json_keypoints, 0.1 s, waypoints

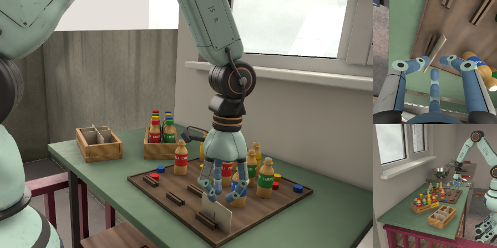R 362 -162 82, 0 0 -100, 98 -22 0, 23, tips 0 -20 147, 17 10 146, -17 10 147. Base. Camera -105 -475 382, 71 65 -26, 68 -73 6
{"arm": {"points": [361.1, -162.6, 201.6, 340.4, -157.5, 81.5, 382.9, -166.8, 81.7], "thumb": [0.0, -19.6, 146.6], "index": [17.1, 9.7, 146.5], "middle": [-17.4, 9.6, 146.7]}, "base": [0.0, 0.0, 0.000]}

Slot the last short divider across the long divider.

{"arm": {"points": [361.2, -161.2, 200.6, 340.7, -156.6, 80.4, 383.4, -166.0, 80.7], "thumb": [0.0, -19.7, 146.6], "index": [17.3, 9.8, 146.7], "middle": [-17.7, 9.7, 146.8]}, "base": [0.3, 0.0, 0.000]}
